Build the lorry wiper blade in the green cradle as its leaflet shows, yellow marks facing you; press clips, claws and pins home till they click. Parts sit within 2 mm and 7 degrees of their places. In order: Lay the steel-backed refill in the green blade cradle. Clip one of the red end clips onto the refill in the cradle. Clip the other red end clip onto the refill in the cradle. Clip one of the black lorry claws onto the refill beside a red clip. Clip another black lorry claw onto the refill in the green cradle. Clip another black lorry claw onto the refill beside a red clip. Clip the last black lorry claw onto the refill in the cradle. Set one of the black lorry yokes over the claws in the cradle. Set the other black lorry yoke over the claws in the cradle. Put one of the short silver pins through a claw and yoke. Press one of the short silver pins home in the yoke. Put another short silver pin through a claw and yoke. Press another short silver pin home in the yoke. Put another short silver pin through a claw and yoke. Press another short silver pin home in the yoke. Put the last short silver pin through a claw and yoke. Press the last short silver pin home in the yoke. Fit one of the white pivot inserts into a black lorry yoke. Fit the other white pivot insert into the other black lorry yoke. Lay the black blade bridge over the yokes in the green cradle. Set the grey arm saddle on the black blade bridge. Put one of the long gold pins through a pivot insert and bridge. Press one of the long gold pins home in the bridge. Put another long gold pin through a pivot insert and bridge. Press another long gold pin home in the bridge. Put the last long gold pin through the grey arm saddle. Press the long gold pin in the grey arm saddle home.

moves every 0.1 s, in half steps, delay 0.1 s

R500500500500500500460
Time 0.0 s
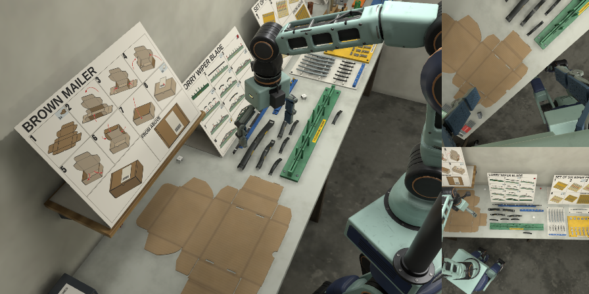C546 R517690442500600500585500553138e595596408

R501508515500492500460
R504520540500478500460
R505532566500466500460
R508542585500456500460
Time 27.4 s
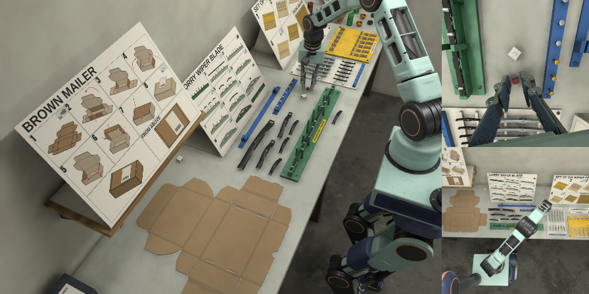C546 R571759576500600499402500520021e599633515

hold
hold
R500500500500500500478
R500500500
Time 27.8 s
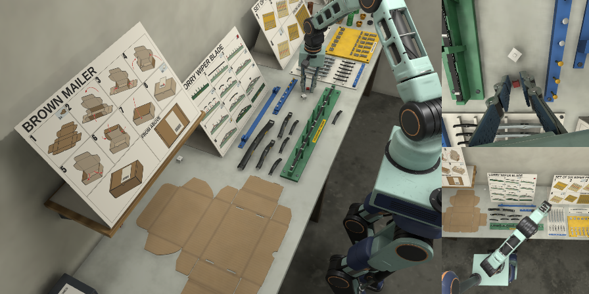C546 R571762576500600499402500521021e599634516

hold
hold
hold
hold
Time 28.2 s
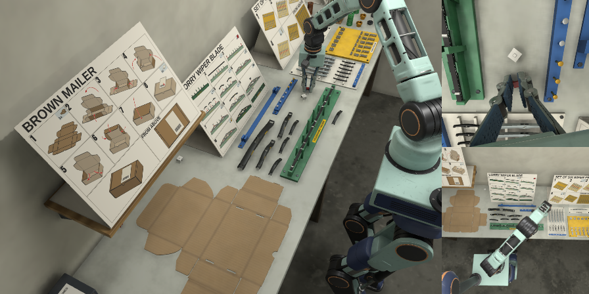C546 R571762576500600499402500521012e599634516

hold
hold
R500490500
R505478497500502500500
R528466489500510500500e507470479
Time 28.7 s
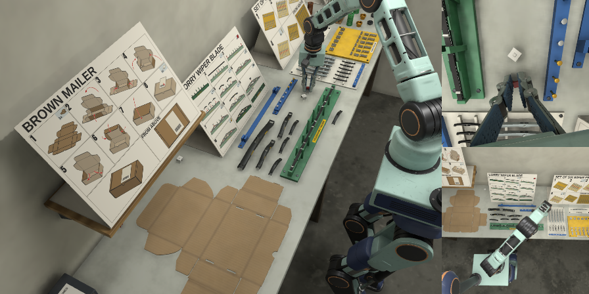C546 R571760576500600499402500521011e599633516

R555460480499518498500
R572456474500524500500
R584462471497528499500
R576478472497526499500
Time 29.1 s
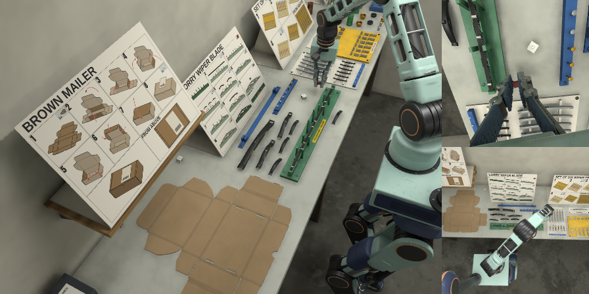C546 R583751571499600500406500535011e604625510

R557496479497520499500
R531502487
R509502496499504498500
hold
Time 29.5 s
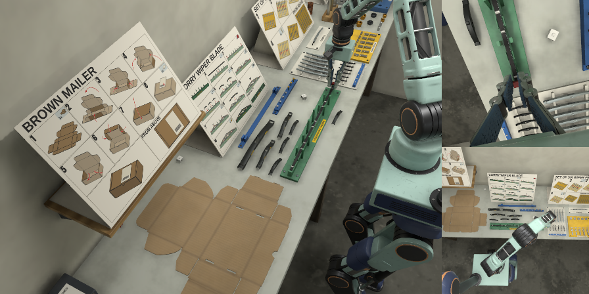C546 R594750567500600499411500546011e609620506

hold
R501508502
R499516503500498500500
R499516503
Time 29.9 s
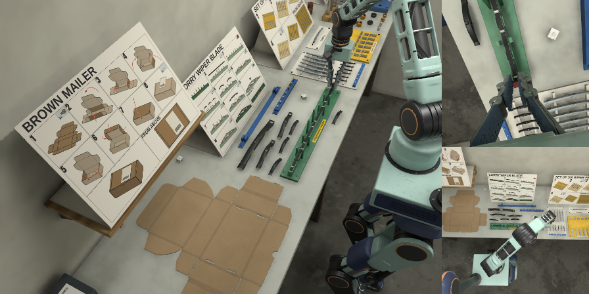C546 R594751568500600498411501546011e609620506

R500512500
R500512500
R500514500
R500516500
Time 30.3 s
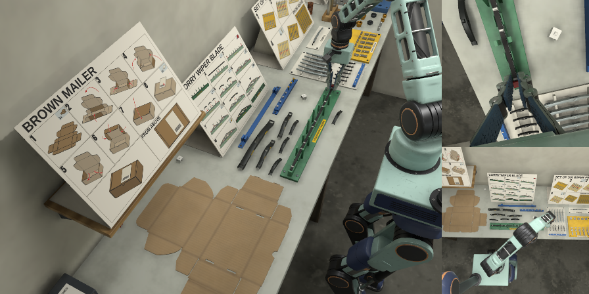C546 R593753568500600499411501546011e608622508

R500518500
R500518500
hold
R500510500
R500504500
R500502500
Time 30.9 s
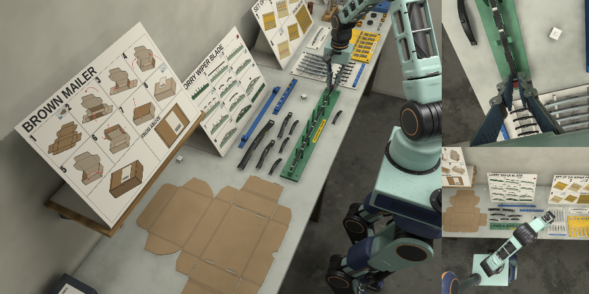C546 R593754568500600499411501546011e608622508

hold
hold
R500502500500500500510
R500502500500500500509
hold
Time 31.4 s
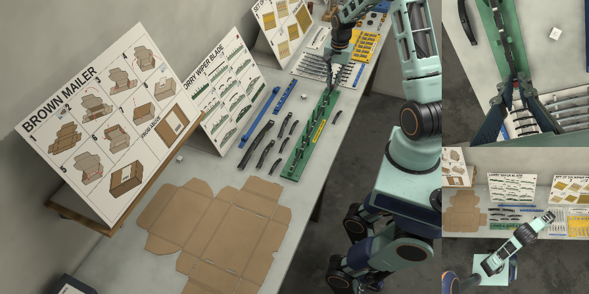C546 R593754568500600499411501546012e608622508

hold
R500494500
R500484500
R489470492499502503500
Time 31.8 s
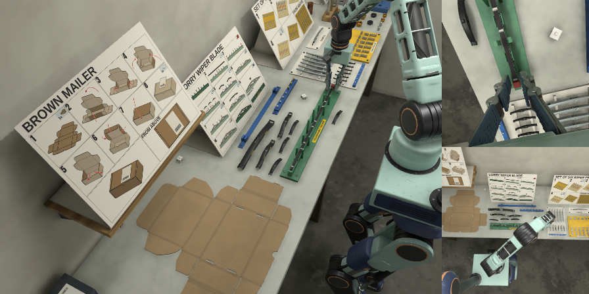C546 R593754568500600499411501546021e608622508

R471456476498506505500
R449454458496510506505
R429464441495514509500
R419476433494516512500
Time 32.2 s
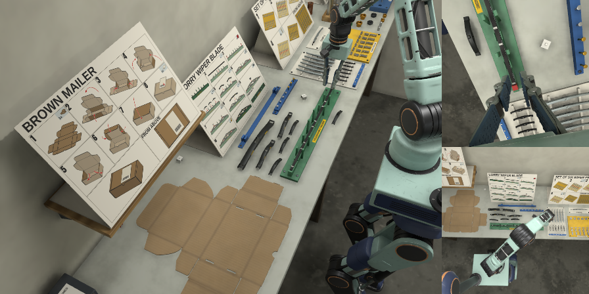C546 R587745563497600498413499549021e608616502

R415484430493516512500
R413492431493516512500
R413500431493516512500
R415504430493516512500
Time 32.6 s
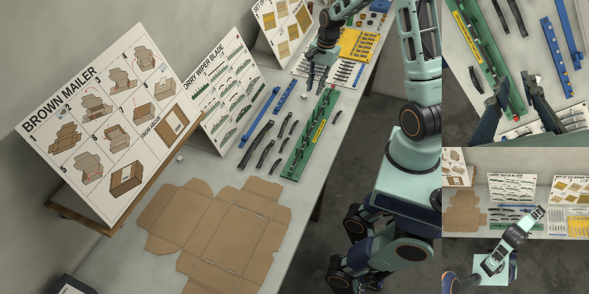C546 R569741548488599495420494560026e605611494

R414504428493516512500
R412504429494516512500
R413504431495516513500
R416504432494516514500e478496482
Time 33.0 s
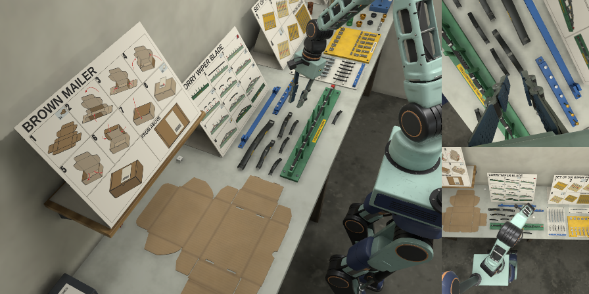C546 R550742533479597492429490569026e601610490

R415504430494516514500e474498484
R415504430494518512500e476500487
R415504430494516512500e477502489
R415502430494516514500
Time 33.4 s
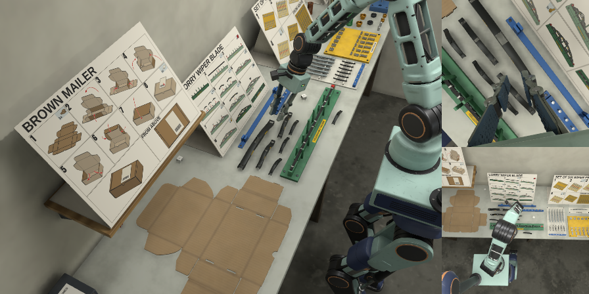C546 R532743518469595492440487579026e596609486

R415502430494516514500
R413502431494516512500
R412504429494516512500
R413504431494516514500
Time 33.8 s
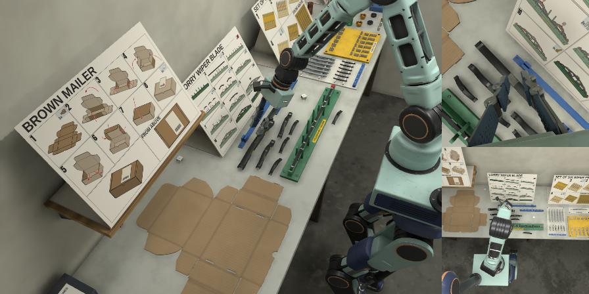C546 R513744503460591493451486586026e590610484

R416502432494516514500
R414502433495516513500
R412502429495518513500
R414502428494518514500
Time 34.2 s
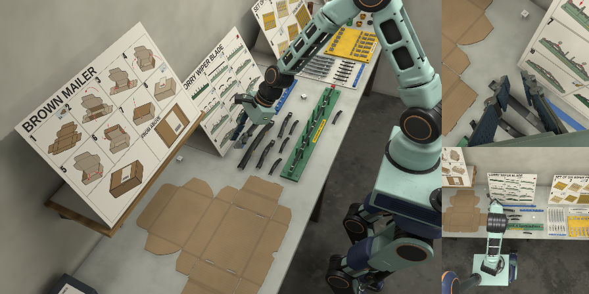C546 R495745488451587495463485592026e581614482

R415502430494516514500
R414502433495516513500
R413502431495516513500e448532479
R412502429494516512500e448536479
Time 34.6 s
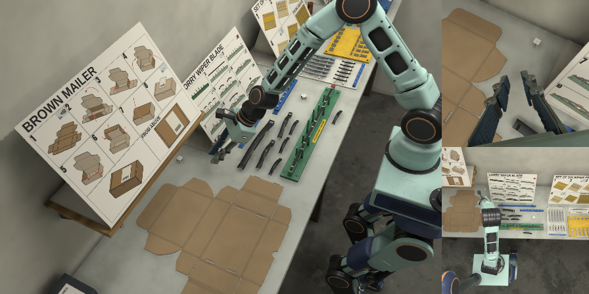C546 R476746473443582498477486596026e570619478

R414502433494516512500e447538477
R413502431495516513500e446540471
R415502430494516514500
R413502431494518514500
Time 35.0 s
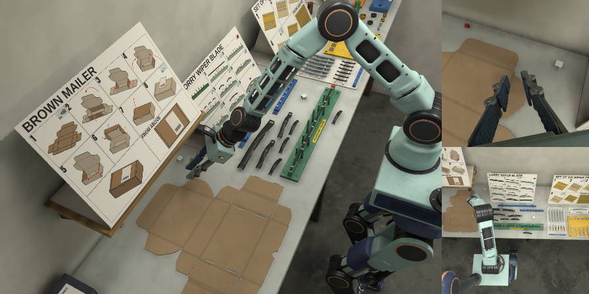C546 R457746457436577502490488599026e558627471

R412502432495518513500
R413504431495516513500e451556453
R414504433495516513500e451562455
R415512434495516513500
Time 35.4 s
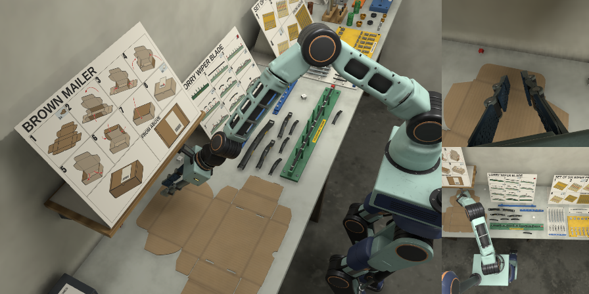C546 R439747442430571508503492600026e547637460

R417526433495516513500
R424534439495514513500
R431534449496512511500
R442530459496510511500
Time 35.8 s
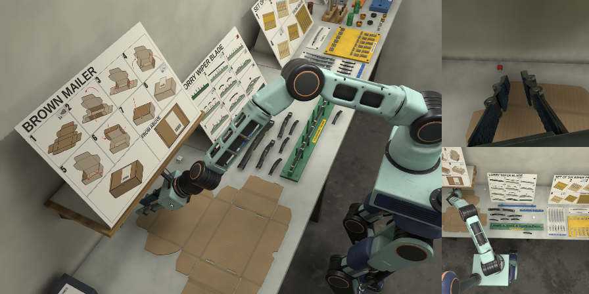C546 R422753427426566514516497599026e537654448

R455524466497508508500
R470514479499504507500
R485506492
R495500503
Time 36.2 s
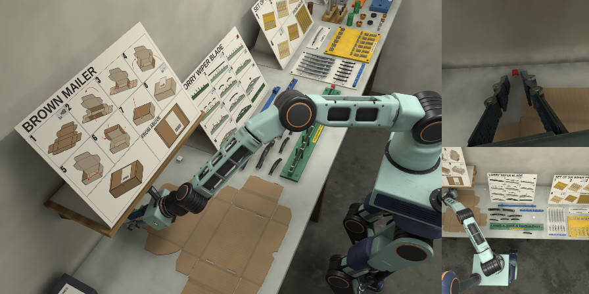C546 R412758420424563518522500597026e534669439

hold
R498500501500500500500
hold
R500500500
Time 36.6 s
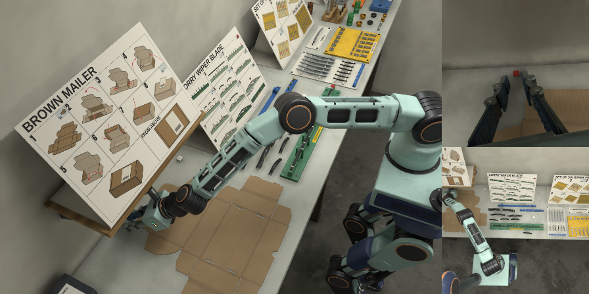C546 R411758420423562518522500597026e534670439

R492500502500504500497
R480506505500512500500
R474512506500514500500
R476514505
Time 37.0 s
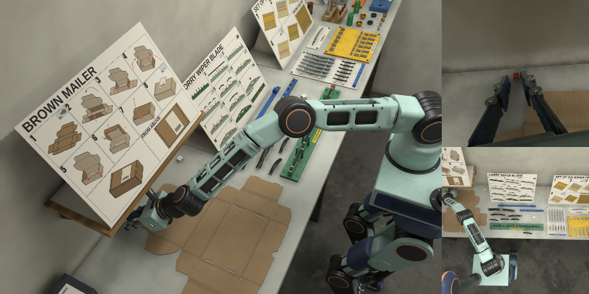C546 R409759420424562521526500596023e533674437

R479510508
R485508505
R492506502
hold
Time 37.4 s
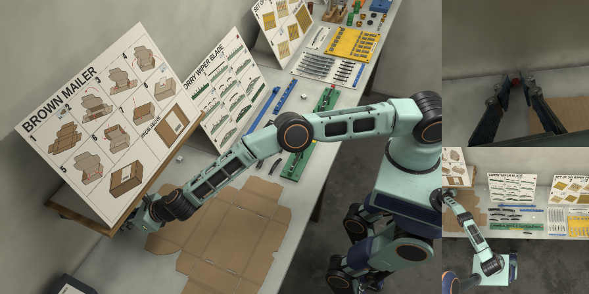C546 R405761422425562523529500596023e533683434

R498500501
hold
R500500500500500500477
hold
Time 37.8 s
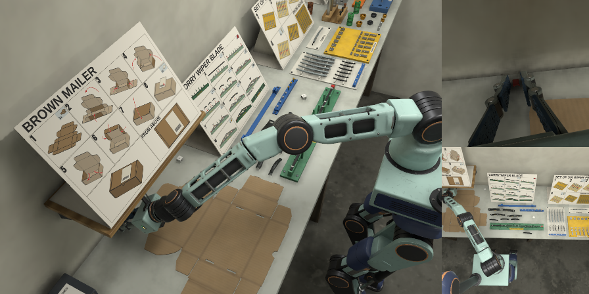C546 R404762422425562523529500596023e533684434

hold
hold
hold
hold
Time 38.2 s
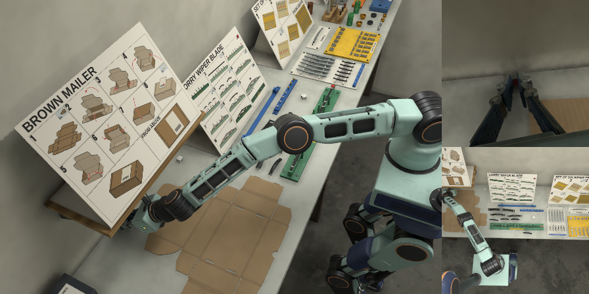C546 R405761422425562523529500596012e533683434

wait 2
R507490497
R517480494
R536470501500492500500
R553468508500486500500
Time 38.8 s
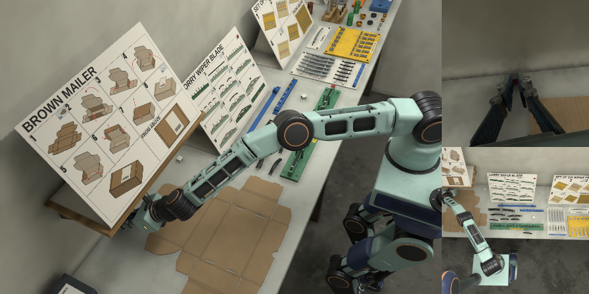C546 R406759421425562523529500596012e533679435

R570466517499480498500e522384560
R589468519501476497500e532386571
R602478522501472497500
R608492521499470498500
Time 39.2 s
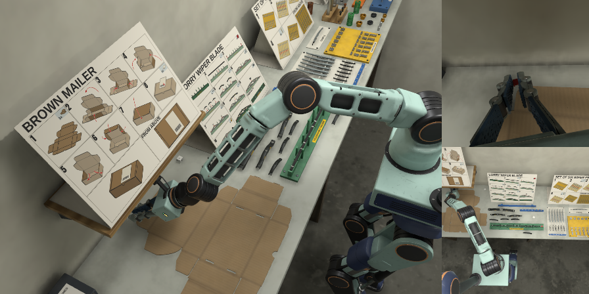C546 R421752424422561512515500599012e537655447

R608500521499468498500
R610502520499468498500e546464609
R607500519499468498500e548476610
R607498519500468500500e554484607
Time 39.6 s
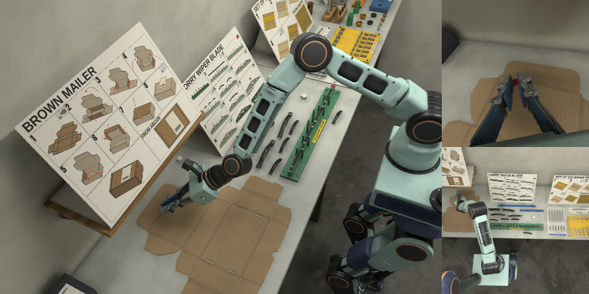C546 R445751428421562494493500600012e546642467

R606498518498468501500
R606498518498468501500
R605498520500468500500
R606500522500468500500
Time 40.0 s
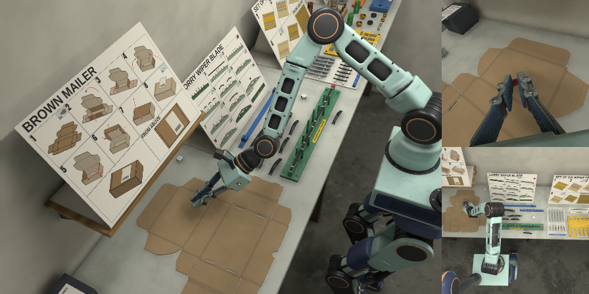C546 R468750432425561476470500595012e559639489

R608500521498466501500
R608500521498466501500
R608498521498468501500
R605498520500468500500
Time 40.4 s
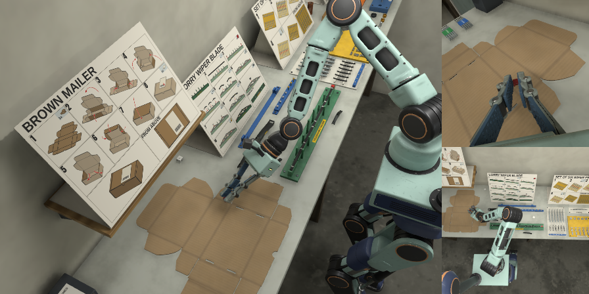C546 R492750437432561459449500586012e576640509

R606498522500468500500
R608500521498468501500
R606500522498468501500
R607502524498468501500e650582550
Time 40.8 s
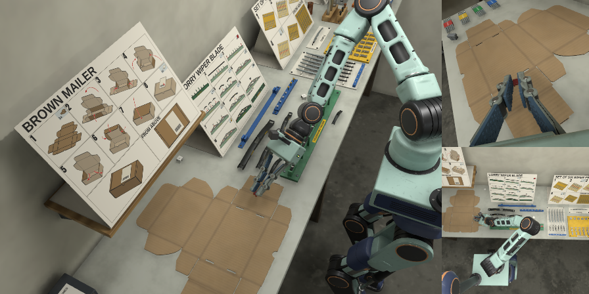C546 R515749441443561445430501572012e602648525

R604512523500468500500e640584532
R599528521500470500500e622586519
R585536519500474500500e592572507
R567536514500478500500
